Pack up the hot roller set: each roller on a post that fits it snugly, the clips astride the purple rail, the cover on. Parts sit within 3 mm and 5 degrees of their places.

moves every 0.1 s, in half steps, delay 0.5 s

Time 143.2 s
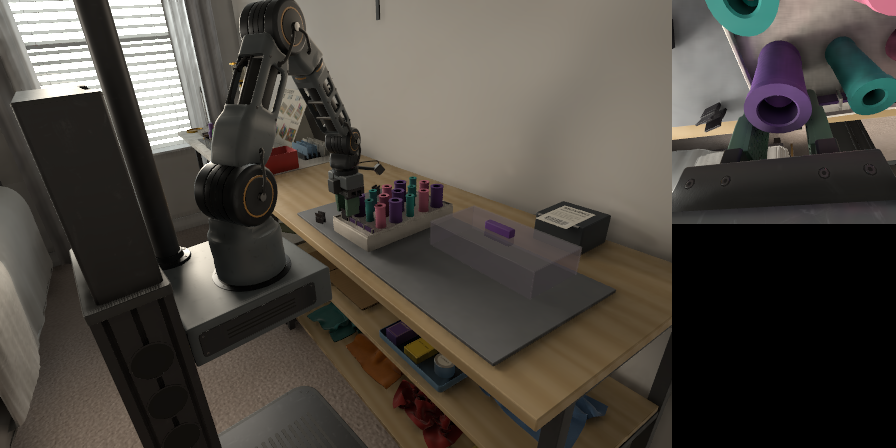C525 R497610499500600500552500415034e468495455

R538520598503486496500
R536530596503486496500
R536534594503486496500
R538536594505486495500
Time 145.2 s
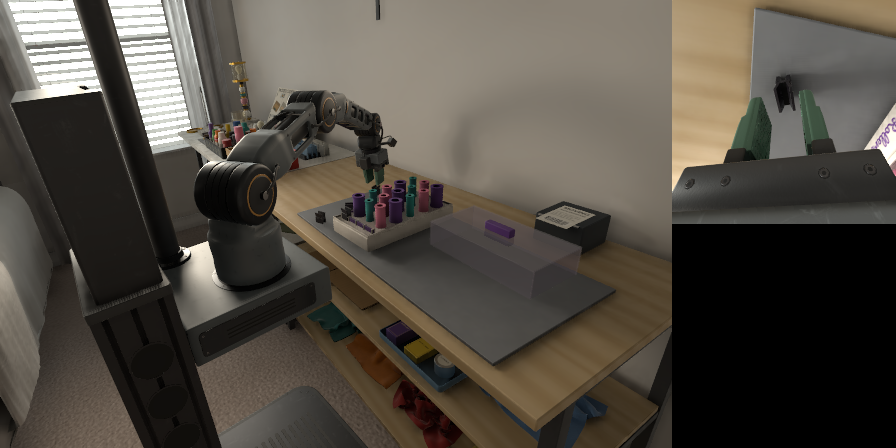C525 R521614564509599511577500436030e480540487

R502546500500500500483
R500536500
R500516498
hold
R500500500
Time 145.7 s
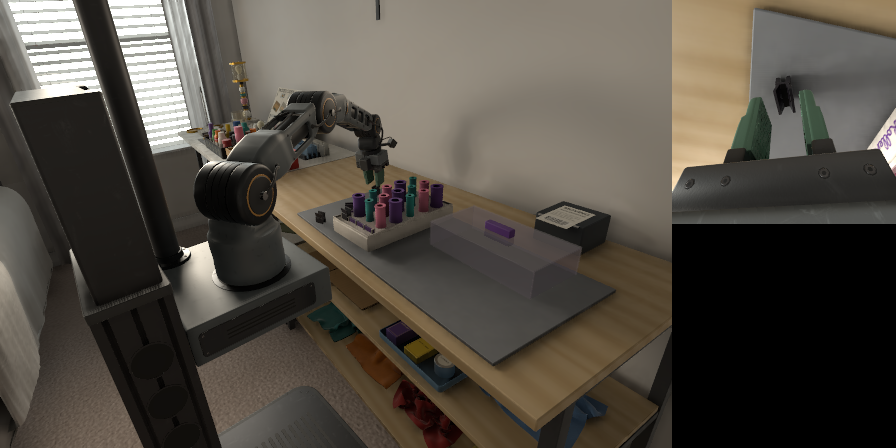C525 R521615564509599511577500436030e480541487

hold
hold
hold
R500500500500500500494
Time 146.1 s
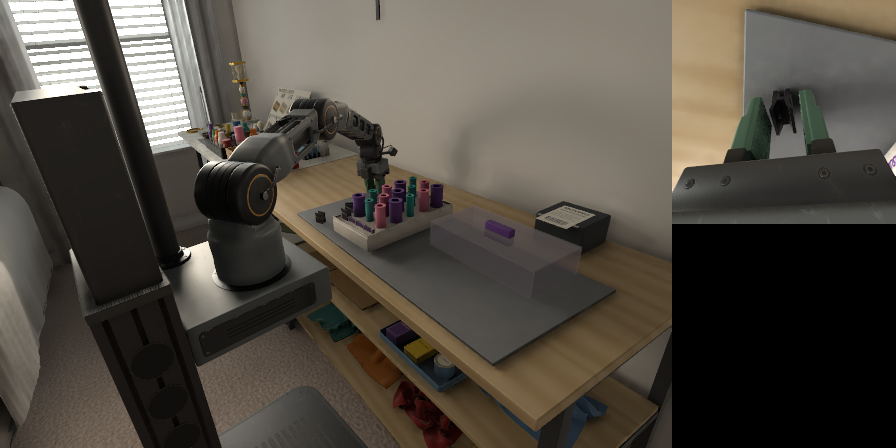C525 R522622564509599511577500436030e481544488

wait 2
R500474496500498500500
R497446488500494500500
R491422473500486500500
R486418455498478500500
R482424440498470500500
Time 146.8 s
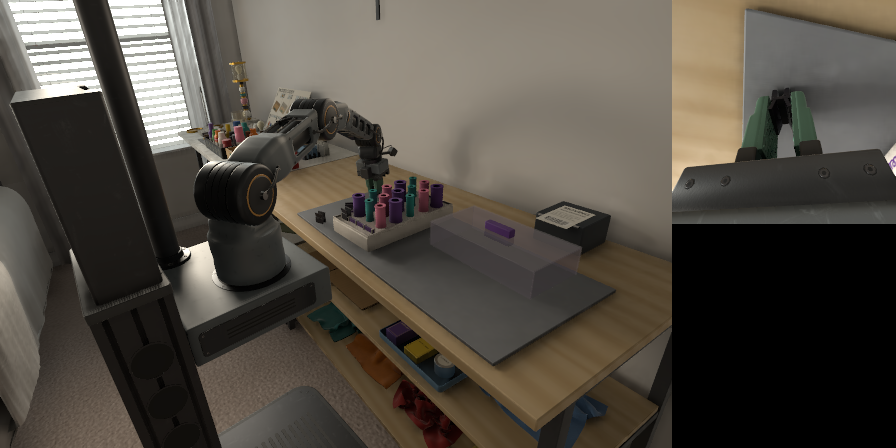C525 R522622564509599511577500436017e481545488

R479436428498464500500
R476452424498462502500
R476464424498462502500
R478472424500464502500
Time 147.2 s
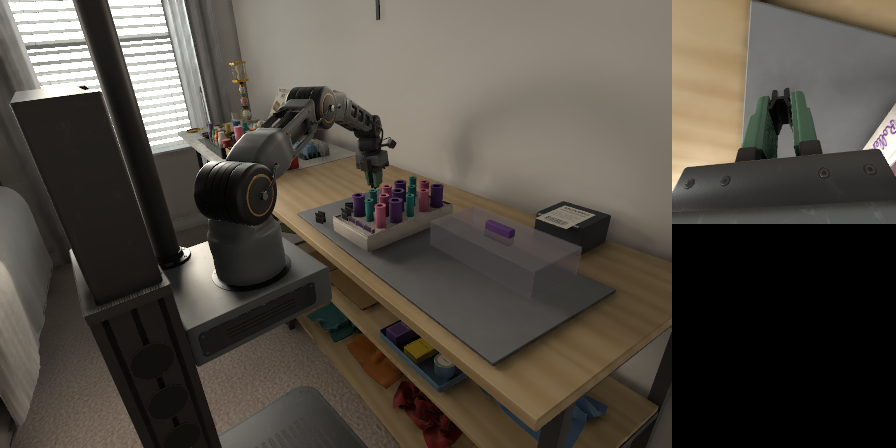C525 R521613562509599512580500440017e480535485

R478476422500464500500
R478480422498462500500
R476484424498462500500
R477486426498462500500
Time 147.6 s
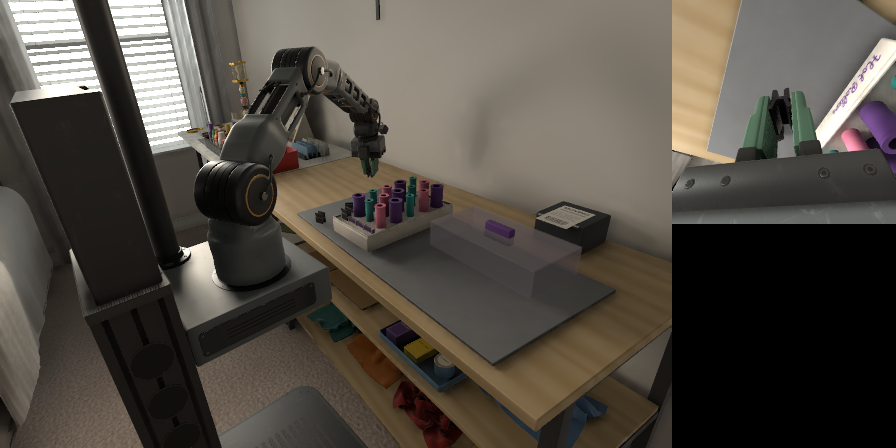C525 R517599548506599513592499460017e476515474

R478488424498462500500
R478488424498462502500
R478490424498464502500
R476492424500464500500
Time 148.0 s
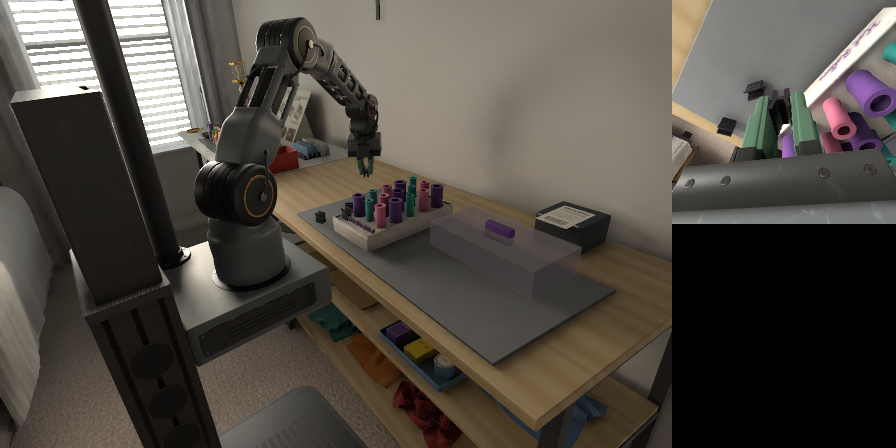C525 R512594532503599514599499486017e473502463

R476498424500462500500
R478510424498462500500
R481522428498464500500
R483538442498472500500
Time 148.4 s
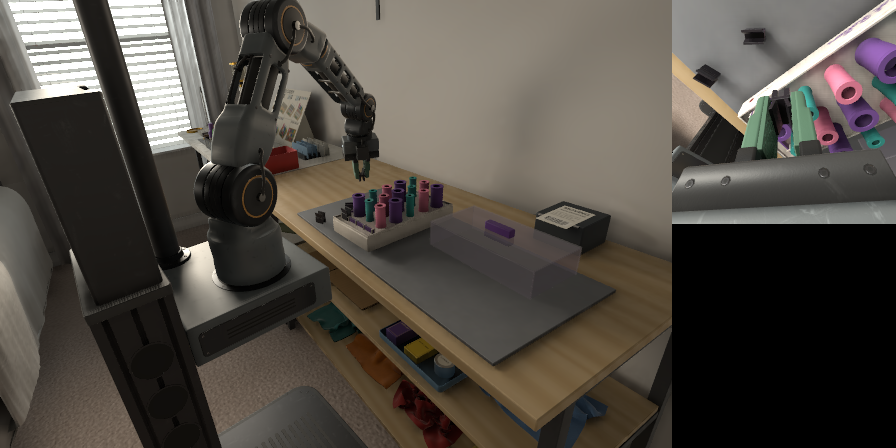C525 R508591516499599514599499513017e469494452

R487548457500480500500
R493544477498488502500
R497532490
R500516498500500500500
